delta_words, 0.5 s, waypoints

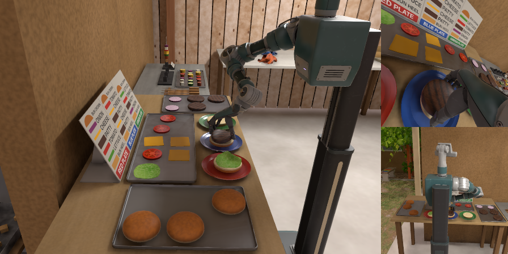R 146 590 1164, -1 100 1, -87 -1 49, 91, tips 16 -12 123, 21 94 125, 4 95 125, -13 90 122, -28 89 109. Base. Camera 639, 1 43 90, 100 -2 0

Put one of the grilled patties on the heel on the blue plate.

R down 5 tipaway 0 close 15t499512503i500494500m500500500r500501500l500503499 B500500500
